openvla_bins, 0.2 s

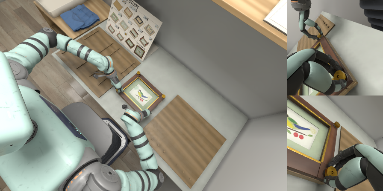R 1 121 828, -10 34 93, 90 -36 23, 17, tips 13 24 104, 21 53 106, 5 54 105. L -166 -40 873, -9 34 93, -71 -68 18, 16, tips 14 -26 104, 21 -54 105, 5 -54 105. Base. Camera 871, 8 -35 -93

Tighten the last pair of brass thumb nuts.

128 127 128 123 152 188 5 128 128 128 128 128 128 128 128 128 128 128 129 122 152 196 4 127 128 128 128 128 128 128 128 128 128 128 128
